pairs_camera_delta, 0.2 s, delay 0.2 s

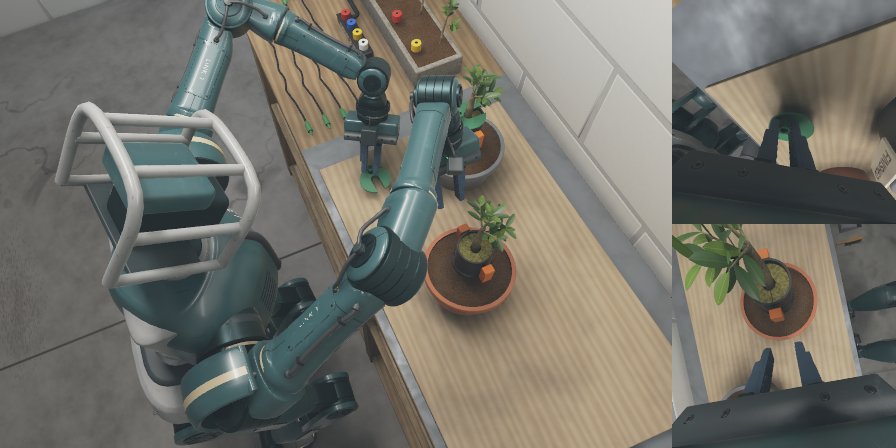R 203 -49 1000, 22 72 66, -93 37 -9, 30. L 75 -126 1223, 0 78 62, 98 13 -17, 15. Base. Camera 1922, -9 -46 -88

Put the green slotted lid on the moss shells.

R: position x=+0 y=+0 z=+0 | L: position x=-5 y=+1 z=-43 rotation rx=-2.5 ry=-5.2 rz=-14.1 grip=-14 | base forward=+0 left=+0 turn_left=+0.0
